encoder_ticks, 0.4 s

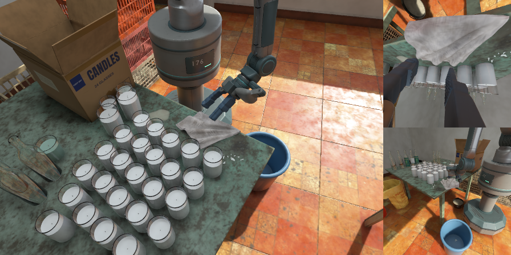R joints -12 52 120 102 -53 0, 481 -106 659, 8 -78 -62, 99 -1 14, 60. Torso joints 36. Camera 977 -380 1305, -58 22 -78, 42 91 -6
1916,2643,3410,3205,1443,2051,60,36

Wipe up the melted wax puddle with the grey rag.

1952,2645,3387,3243,1423,2026,60,36
